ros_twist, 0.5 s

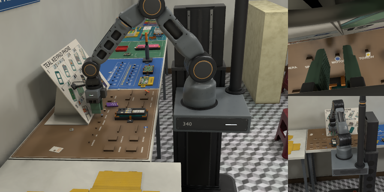R 146 -432 38, 0 0 -100, -100 -4 0, 23. Base. Camera 1191 -41 580, -90 -16 -41, -15 99 -6

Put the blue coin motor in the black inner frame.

twist: {linear: {x: 0.000, y: 0.004, z: -0.013}, angular: {x: 0.00, y: 0.00, z: 0.00}}
gripper: {position: 0.023}
cmd_vel: {linear: {x: 0.000, y: 0.000}, angular: {z: 0.000}}
